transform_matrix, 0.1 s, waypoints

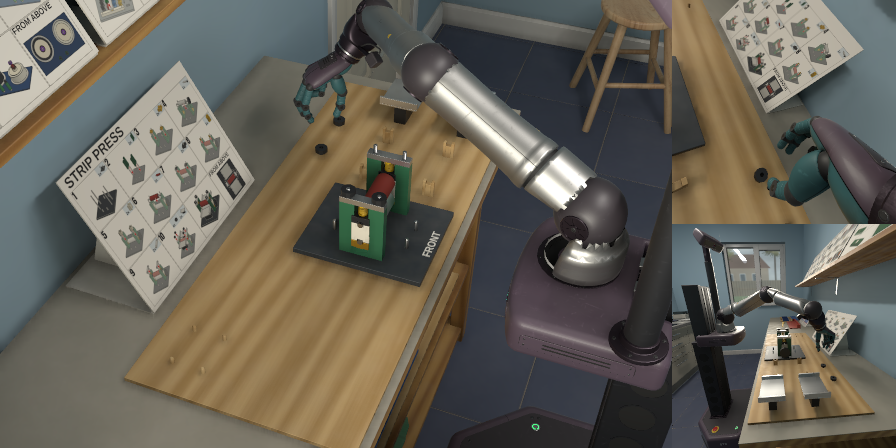R 654 -294 122, -1 1 -100, 82 58 0, 43, tips 15 18 124, 24 75 125, 6 75 125, -10 40 66, -21 40 60. Base. Camera 15 1202 1237, 28 -70 -66, -93 -38 0
matrix: -0.576 0.818 -0.006 0.654 0.818 0.576 0.006 -0.294 0.008 -0.001 -1.000 0.122; gripper: 0.043; thumb: 0.015 0.018 0.124; index: 0.024 0.075 0.125; middle: 0.006 0.075 0.125; ring: -0.010 0.040 0.066; little: -0.021 0.040 0.060
base: 0.000 0.000 0.000

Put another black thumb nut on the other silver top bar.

matrix: -0.583 0.813 0.005 0.664 0.813 0.583 0.002 -0.305 -0.001 0.005 -1.000 0.053; index: 0.024 0.076 0.125
